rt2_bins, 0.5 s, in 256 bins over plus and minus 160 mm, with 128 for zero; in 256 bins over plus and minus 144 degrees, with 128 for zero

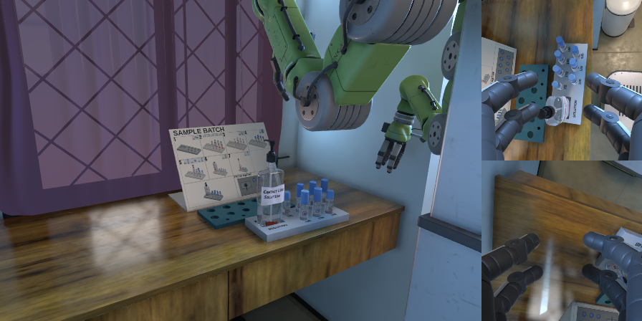R 356 -351 922, 18 9 -98, -39 92 1, 41, tips 19 -29 146, 18 29 147, -18 29 146, -18 -29 146. L 363 32 1157, 23 -52 -82, -97 -9 -21, 46, tips 18 31 147, 18 -31 147, -18 -31 147, -18 31 146. Base. Camera -331 592 1206, 85 -47 -25, -48 -88 1

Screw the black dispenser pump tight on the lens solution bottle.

0 128 129 128 128 128 128 172 128 128 128 128 128 128 128 128 128 128 128 128 96 162 49 147 152 167 162 128 128 128 128 128 128 128 128 128 128 128 128 128 128 128
